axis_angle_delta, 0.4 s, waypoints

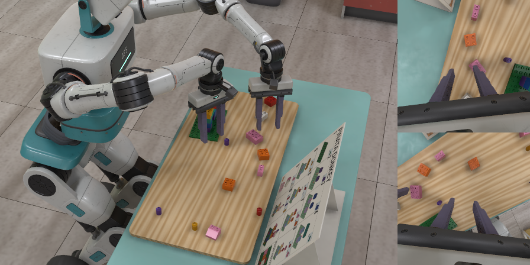R 441 -88 128, 4 -3 -100, -67 -74 0, 49. L 591 61 73, 4 -12 -99, -93 -37 0, 49. Base. Camera 733 -1436 1348, -18 73 -66, 97 24 0

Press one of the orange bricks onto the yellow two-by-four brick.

right position: 3.1 -11.3 -1.3; rotation: -0.08 -0.04 -1.00 26.9
left position: -0.1 -7.5 -1.1; rotation: -0.71 -0.70 0.00 0.3
base: 0.0 0.0 0.0
